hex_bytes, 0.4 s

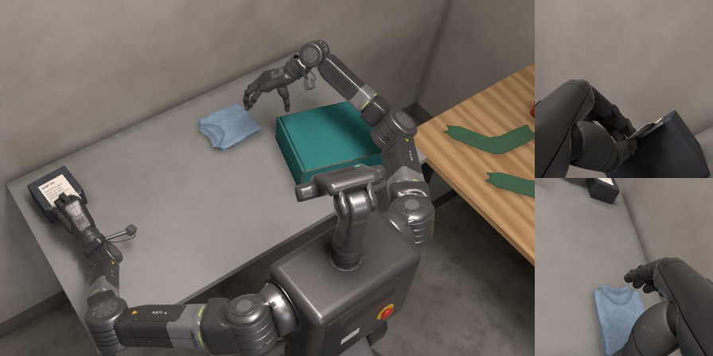R 45 1367 1283, -10 99 -8, -99 -11 -4, 96, tips 15 -12 123, 21 105 124, 4 106 125, -13 107 121, -28 103 103. L -506 1478 1012, -56 46 68, 29 89 -36, 0, tips 15 -40 123, 21 -51 126, 4 -52 125, -12 -50 122, -27 -49 109. Base. Camera 1560, 3 80 60, 100 -3 0

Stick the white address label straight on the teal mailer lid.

8008008008008008000008008008008008008008008008008008008008008008007FB7917E3800800800FF1800800800800800800800800800800800800800800800800800800
